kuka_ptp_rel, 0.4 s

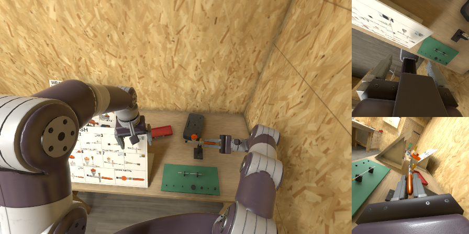R joints 38 84 6 66 -111 -99 165, 480 -256 106, 25 97 0, 77 -20 60, 18. L joints -19 15 5 107 0 53 19, 407 71 291, 0 0 -100, 0 -100 0, 94. Torso joints 795. Base. Camera 22 -16 812, 68 -12 -72, -17 -99 0

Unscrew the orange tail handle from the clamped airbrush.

R: PTP_REL {A1 0.11, A2 0.08, A3 0.12, A4 -0.36, A5 -0.21, A6 -0.28, A7 -2.24}
R: GRIP(5.7)
